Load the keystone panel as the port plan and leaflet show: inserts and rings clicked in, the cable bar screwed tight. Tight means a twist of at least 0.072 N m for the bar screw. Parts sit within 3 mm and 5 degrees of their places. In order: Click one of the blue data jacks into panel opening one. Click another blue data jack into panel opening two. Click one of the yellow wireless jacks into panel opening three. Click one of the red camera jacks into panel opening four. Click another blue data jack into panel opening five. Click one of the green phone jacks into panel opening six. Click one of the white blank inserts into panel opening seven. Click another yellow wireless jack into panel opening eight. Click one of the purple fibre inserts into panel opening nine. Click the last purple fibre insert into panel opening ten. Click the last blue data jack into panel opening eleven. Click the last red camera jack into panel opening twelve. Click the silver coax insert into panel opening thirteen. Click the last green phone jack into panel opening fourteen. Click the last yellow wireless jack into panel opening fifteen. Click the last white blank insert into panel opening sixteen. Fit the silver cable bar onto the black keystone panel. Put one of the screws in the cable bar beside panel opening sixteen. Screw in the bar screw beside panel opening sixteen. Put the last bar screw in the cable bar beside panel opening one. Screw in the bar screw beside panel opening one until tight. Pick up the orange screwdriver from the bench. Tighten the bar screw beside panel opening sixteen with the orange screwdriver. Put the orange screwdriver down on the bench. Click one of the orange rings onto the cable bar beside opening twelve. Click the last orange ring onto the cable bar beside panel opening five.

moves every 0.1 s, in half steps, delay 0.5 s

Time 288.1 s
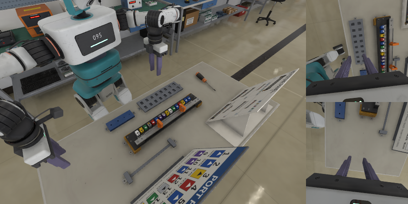C550 R418630290500600500561500421046e347568312 L501622406501600499562499421046e528572475

hold
hold
hold
hold
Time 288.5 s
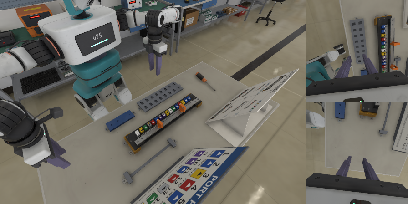C550 R418630290500600500561500421046e347568312 L501622407500600500562500421046e528572475

hold
hold
hold
hold
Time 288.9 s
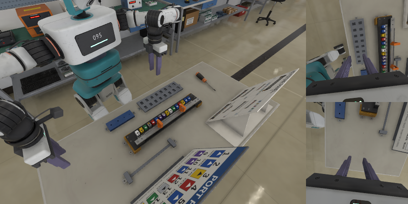C550 R418630290500600500561500421046e347568312 L501622407500600500562500421046e528572475

hold
hold
hold
hold
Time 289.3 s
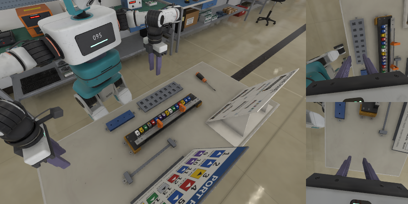C550 R418630290500600500561500421046e347568312 L501622407500600500562500421046e528572475

done
